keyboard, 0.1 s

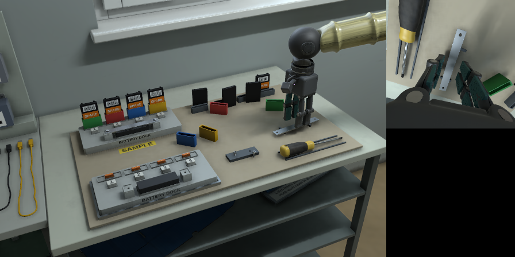R 281 614 1006, 0 100 0, -46 0 89, 38. Base. Camera 667, -3 54 84, 100 5 0

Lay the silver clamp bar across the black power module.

> f4 x6
